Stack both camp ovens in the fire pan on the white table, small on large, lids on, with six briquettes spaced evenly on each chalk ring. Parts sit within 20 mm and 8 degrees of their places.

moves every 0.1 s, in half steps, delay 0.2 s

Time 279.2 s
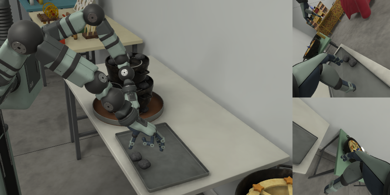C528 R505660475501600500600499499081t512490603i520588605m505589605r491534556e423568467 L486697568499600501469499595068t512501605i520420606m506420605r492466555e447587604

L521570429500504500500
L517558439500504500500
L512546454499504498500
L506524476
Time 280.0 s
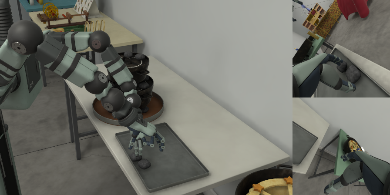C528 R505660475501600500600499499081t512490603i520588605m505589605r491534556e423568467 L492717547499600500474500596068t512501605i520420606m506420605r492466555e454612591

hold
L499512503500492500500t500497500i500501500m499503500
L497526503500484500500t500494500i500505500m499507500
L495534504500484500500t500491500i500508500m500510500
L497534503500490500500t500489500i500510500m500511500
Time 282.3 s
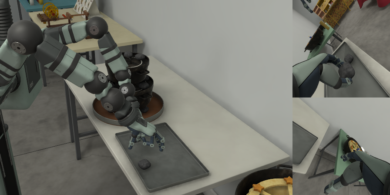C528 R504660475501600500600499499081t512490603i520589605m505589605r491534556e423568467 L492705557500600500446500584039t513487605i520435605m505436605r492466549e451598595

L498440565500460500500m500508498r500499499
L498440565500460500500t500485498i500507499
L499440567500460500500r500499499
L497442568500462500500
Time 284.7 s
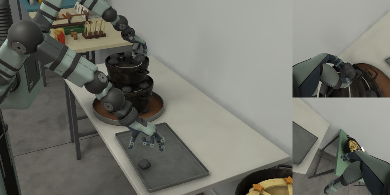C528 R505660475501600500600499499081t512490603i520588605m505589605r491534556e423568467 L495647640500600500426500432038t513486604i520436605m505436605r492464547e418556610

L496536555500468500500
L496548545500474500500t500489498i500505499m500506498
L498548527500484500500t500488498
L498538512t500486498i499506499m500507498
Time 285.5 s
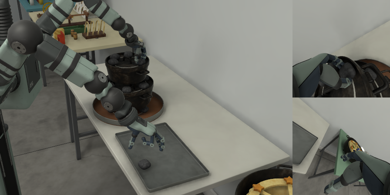C528 R504660475501600500600499499081t512490603i520588605m505589605r491534556e423568467 L495658655500600501450501413038t513486604i520436605m506437605r492464547e430565614

R499500498 Lt501487498i500506500m500506499
R500500472 Lt500496500i499502500m500502500
R499500444 L497506499t500501500i499500500m501500500
R499502434 Li499499500m500499500
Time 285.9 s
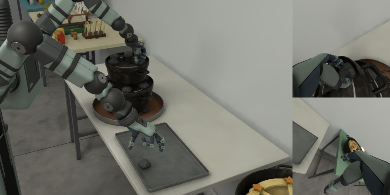C528 R504660474501600500600499499081t513490603i520588605m505589605r491534556e423568467 L495658655500600501450501413038t513487604i520436605m505437605r492464547e430565614

R498502442 Li500498500m500499500
R499500466 Lt500501500m500498500
R497498488 L497498499t500503500i500497500m500497500
L497474493500504500500t500507500i500493500m500492500r500501502
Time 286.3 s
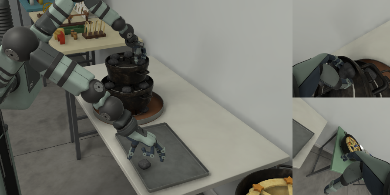C528 R505661461501600500600499499081t512490603i520588605m505589605r491534556e422570461 L495659655500600501450500413042t512489604i520434605m505435605r492464547e430565614

L500448483500510500500t500509500i500489500m500489500r500501504
L501438459501520497500t500510500i500489500m500488500r500500505
L501448437501530497500r500501505
L502468424500536500500r500501504
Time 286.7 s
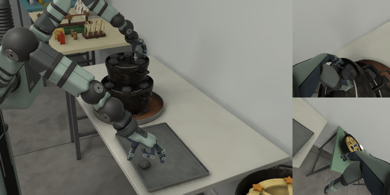C528 R505661461501600500600499499081t512490603i520588605m505589605r491534556e421571460 L495652653500600501446500416058t512496604i520426605m505426605r492465549e427562613

L504488423500538500500r500501503
L505504422500538500500r500501503
L506512424498538501500
L504518423498538501500
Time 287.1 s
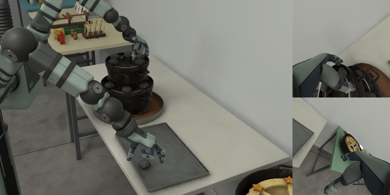C528 R505661460501600500600499499081t512490603i520589605m505589605r491534556e421571460 L496647637501600501426501432068t512501604i520421605m505420605r492466554e420557608

L502524424500538500500
L502532424500538500500
L504540423500538500500
L504548425500538500500
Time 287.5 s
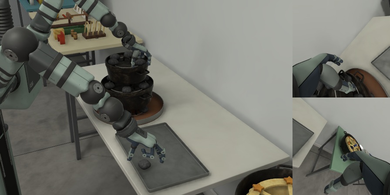C528 R505661461501600500600499499081t512490603i520588605m505589605r491534556e421571460 L497651621500600501411501455068t512501604i520421605m505420605r492466556e420556605

L504554425500538500500
L502558424498538501500
L502560424497538499500
L502560424499538498500
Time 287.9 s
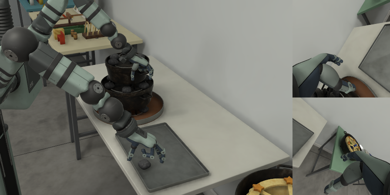C528 R505661461501600500600499499081t512490603i520589605m505589605r491534556e421571460 L498662604500600501402500482068t512501604i520421605m505420605r492466556e425560602

L504560425500538500500
L504560423500538500500
L504558425499536498500
L503560426500536500500
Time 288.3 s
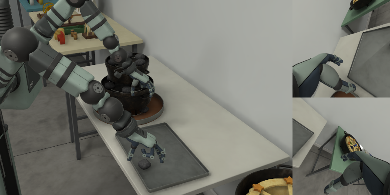C528 R505661461501600500600499499081t512490603i520588605m505589605r491534556e421571460 L499675588500600500400500509068t512501604i520421605m505420605r492466556e433567599

L503560426498538501500
L504560423498538501500
L504558425499538498500
L504558425499538498500
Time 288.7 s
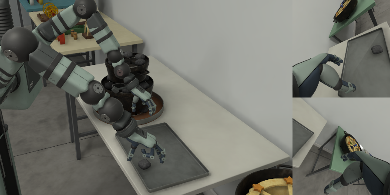C528 R505661460501600500600499499081t512490603i520588605m505589605r491534556e421571460 L499688571499600500407499536068t512501604i520421605m505420605r492466556e441577594

L503560426500538500500
L503560426500538500500
L504560425500536500500e525582481
L503558426500536500500e522584489
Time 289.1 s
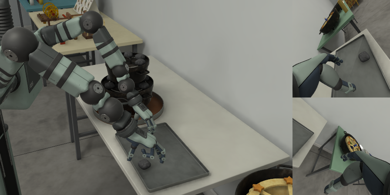C528 R505661460501600500600499499081t512490603i520588605m505589605r491534556e421571460 L500701555499600500420499561068t512501604i520421605m505420605r492466556e447591589

L503554432500534500500e516584487
L502546441499530498500e512578491
L501536454499524498500e507566495
L499518477
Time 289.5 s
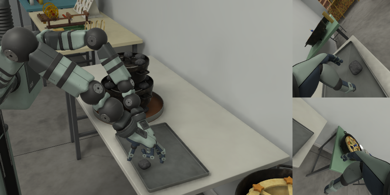C528 R505661461501600500600499499081t512490603i520589605m505589605r491534556e421571460 L501713539499600500439499579068t512501604i520421605m505420605r492466556e451607585

hold
L499498503498500501500
L497498503
L497498503500500500500
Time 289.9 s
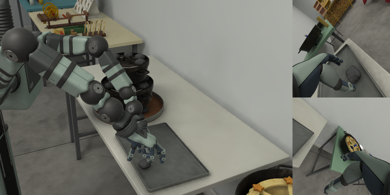C528 R505661461501600500600499499081t512490603i520589605m505589605r491534556e421571460 L501717534499600500445500583068t512501604i520421605m505420605r492466556e452615584

hold
L498502501t500498500i500502500m500502500
L498512501500498500500t500494500i500505500m500506500
L497526503500496500500t500491500i500508500m500509500
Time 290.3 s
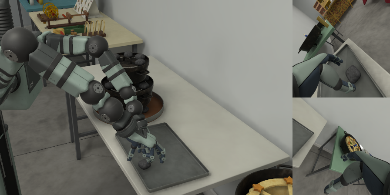C528 R505661461501600500600499499081t512490603i520589605m505589605r491534556e421571460 L501717534499600500445500584068t512501604i520421605m505420605r492466556e452615584

L497534503500496500500t500489500i500510500m500511500
L497536503t500488500i500511500m500511500
L496530501t500496500i500501500m500501500
L496520501t501490500i500504500m500504500r500500498
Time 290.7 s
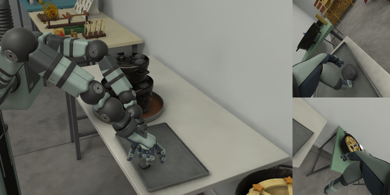C528 R505661461501600500600499499081t512490603i520589605m505589605r491534556e421571460 L501723534499600500443499582049t512492604i520430605m505430605r492466556e452619584

L498510501t500502500m500502500r500500499
L499502503t500498500i500502500m500501500
Lt500490498i500505499m500504499r500500499
Lt501481497i499508499m500507499r500500497
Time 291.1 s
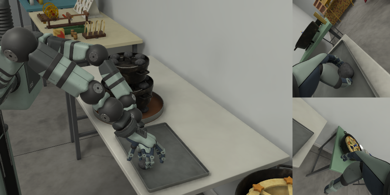C528 R505660461501600500600499499081t512490603i520588605m505589605r491534556e421571460 L501726534499600500443500582042t513488605i520434605m505434605r492466555e452624583

Lt501480496i499509499m500508498
Lt501479496i499511499m499510498
Lr500500498
L497498503r500500498
L498478505500498500500r500500498
L497452510500496500500
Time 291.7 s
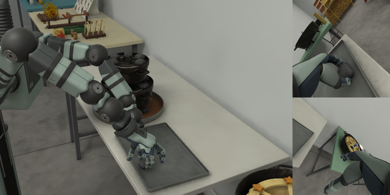C528 R505661461501600500600499499081t512490603i520588605m505589605r491534556e421571460 L501726534499600500443500582039t512486604i520434605m505435605r492466551e452624584

L499424524499494498500r500499498
L496412543500490500500t502482496
L495410558500486500500t502483496i499509498m500508498
L496416571500484500500t502484497r500499499
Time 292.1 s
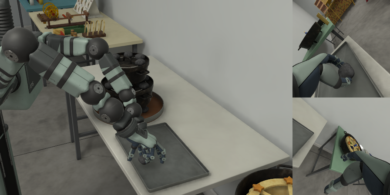C528 R505661460501600500600499499081t512490603i520588605m505589605r491534556e421571460 L501718537499600500441500581038t512485604i520435606m505435605r492466549e452614585

L495424579500480500500t501484497
L496430586500480500500i499508499m501507499r500499499
L496432588500480500500
L495432588500478500500
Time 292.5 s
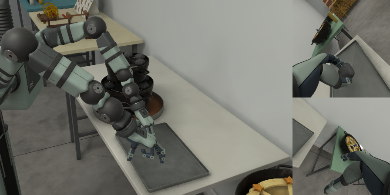C528 R505661461501600500600499499081t512490603i520588605m505589605r491534556e421571460 L501701550500600500432500573038t513486604i520435605m505435605r492465548e450595593

L492432587501478502500
L489432586501478502500
L487434585498478501500
L483434587500480500500t501485497
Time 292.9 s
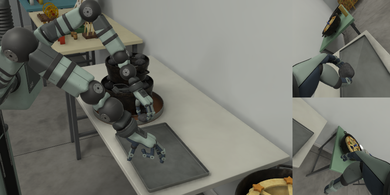C528 R505661461501600500600499499081t512490603i520588605m505589605r491534556e421571460 L501686569500600501421499562039t512486604i520435605m506435605r492464547e444581603

L479434588500480500500
L479434586500478500500
L476436585500478500500
L474436586500480500500
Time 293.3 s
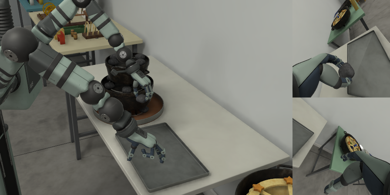C528 R505661461501600500600499499081t512490603i520588605m505589605r491534556e421571460 L498672587500600500413499549039t513486604i520435605m506435605r492464547e434569613

L474436586500480500500
L474438586501478502500e441470536
L471444589501476502500
L466452593500476500500
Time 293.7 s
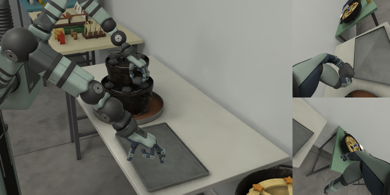C528 R505661461501600500600499499081t512490603i520588605m505589605r491534556e421571460 L494659605500600500406500535039t513486604i520435605m506435605r492464547e421560621

L463464597500476500500
L459476596500476500500
L456496595501476502500
L458514588502478499500e484502519
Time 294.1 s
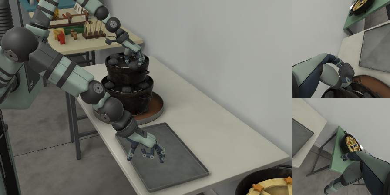C528 R505661461501600500600499499081t512490603i520589605m505589605r491534556e421571460 L488649625500600500402500518039t513486604i520435605m506435605r492464547e408555629

L467536567502484499500e510508509
L477548544500490500500
L489548522501494502500
L495538509
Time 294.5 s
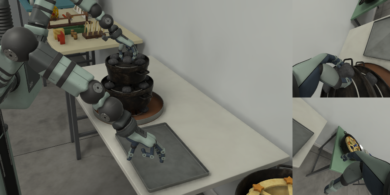C528 R505660461501600500600499499081t512490603i520589605m505589605r491534556e422571460 L480651643500600500400500502039t513486604i520435605m506435605r492464547e403555633

L496522501
hold
L496504500500500500500
Lt501483497i499509499m499508498
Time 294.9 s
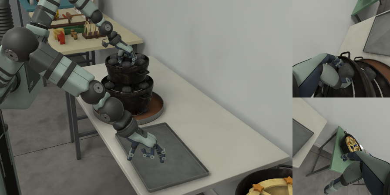C528 R505661461501600500600499499081t512490603i520588605m505589605r491534556e422571460 L479659646499600501400499500039t512486604i520435605m506435605r492464547e407558636

Lt501487498i500507499m500506498
Lt500496500i500502500m500502500
L496502501t500501500i500499500m501500500
Lm500499500
Lt500501500i500499500m500499500
Li500499500m500499500
L497498499t500503500i500497500m500497500
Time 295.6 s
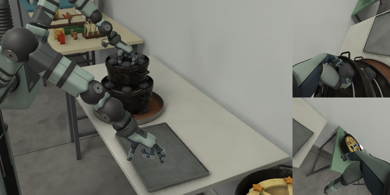C528 R505661461501600500600499499081t512490603i520589605m505589605r491534556e422571460 L479659646500600501400500500042t512488604i520433605m506434605r492464547e407558636

L500478496500498500500t500507500i500493500m500492500r500501502
L502456488500492500500t500510500i500490500m500489500r500501504e494476459
L506444472500482500500t500511500i500489500m500489500r500501504e498468425
R497500497502500499500 L510444455500474500500t500511500i500489500m500490500r500501505e501468411
L514456445500468500500t500511499m500490500r500501504e504476414
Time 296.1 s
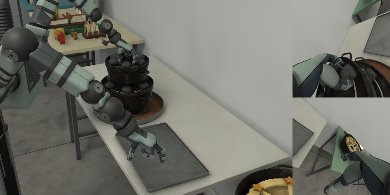C528 R505660461501600500600499499081t512490603i520588605m505589605r491534556e421571460 L479655645499600501400499497055t512494605i520427606m506426605r492465549e406556632

L516470444500464500500t500510499i500491499m500490500r500501504
L515486447500462500500r500500502
R499498503 L513492447499464498500
L514494445499464498500
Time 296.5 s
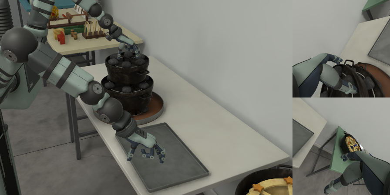C528 R505661460501600500600499499081t512490603i520588605m505589605r491534556e421571460 L482646634499600501403499476081t512507604i520415605m506414605r492466554e406550615

L514494445500464500500
L513496447500464500500e516512442
L513496452499468498500
L512496461499472498500
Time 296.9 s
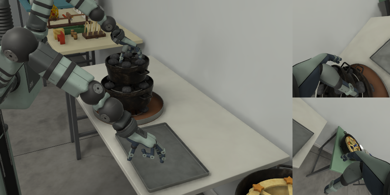C528 R505661461501600500600499499081t512490603i520588605m505589605r491534556e421571460 L485645623499600501413500451081t512510603i520411604m506410605r492466555e409551598

L509496468500476500500e516510474
L506498476498482501500e514508492
L504498483498488501500e512506497
L501498491500494500500e508504499
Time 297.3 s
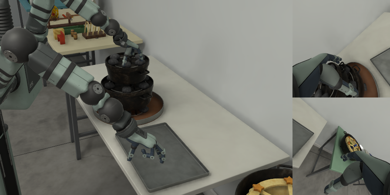C528 R505661460501600500600499499081t512490603i520588605m505589605r491534556e421571460 L488644613500600501425501434081t512510603i520411604m506410605r492466555e411553590

hold
hold
hold
hold
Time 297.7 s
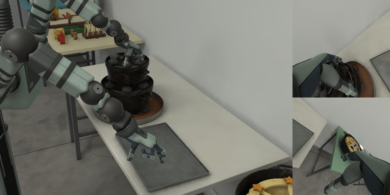C528 R505661461501600500600499499081t512490603i520588605m505589605r491534556e421571460 L489644610500600501429500429081t512510603i520411604m506410605r492466555e412553589

hold
L497500503
hold
L497500503
